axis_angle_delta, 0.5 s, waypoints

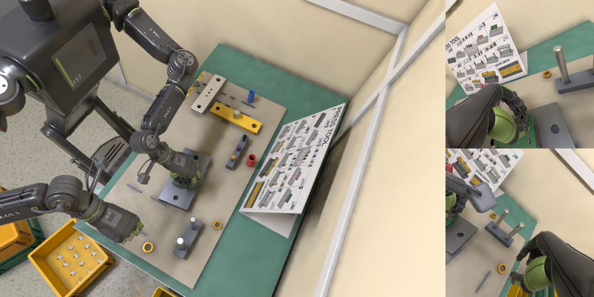R 461 -325 176, 0 0 -100, 100 9 0, 11, tips 15 28 125, 15 66 125, 6 43 74, -10 40 66, -22 39 59. L 508 -116 93, 6 -7 -100, -94 -35 -3, 18, tips 16 -30 124, 24 -62 126, 6 -63 125, -10 -43 56, -22 -42 51. Base. Camera 719 -380 972, -16 44 -88, 89 46 7

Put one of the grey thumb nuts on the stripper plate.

right position: 0.0 0.0 0.0; gripper: 1.1; thumb: 0.0 0.0 0.0; index: 0.0 0.0 0.0; middle: 0.0 0.0 -0.1; ring: 0.0 0.0 0.0; little: 0.0 0.0 0.0
left position: 0.0 -0.1 -0.3; rotation: 0.54 0.55 0.64 0.1; gripper: 0.2; thumb: 0.3 -1.8 -0.5; index: -0.2 1.1 -0.3; middle: 0.0 0.6 -0.2; ring: 0.0 0.0 0.0; little: 0.1 0.1 0.1
base: 0.0 0.0 0.0
